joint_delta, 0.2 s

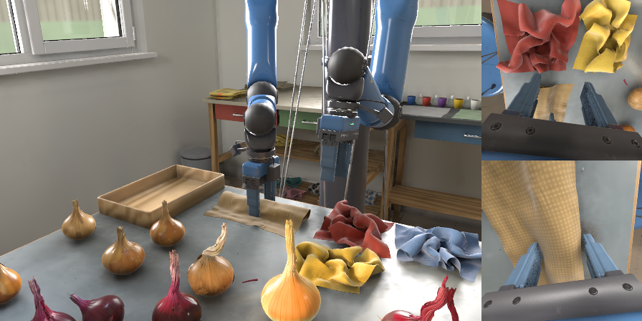R joints -33 18 80 0 -97 -58, 468 40 15, 0 0 -100, -100 -3 0, 62. L joints 3 6 118 1 -114 -93, 478 236 143, 18 0 -98, 98 0 18, 60. Torso joints 656. Base. Camera 1262 589 452, -75 -58 -31, -60 80 -3

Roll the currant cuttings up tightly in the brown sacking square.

R501503496500500499497 B500500500
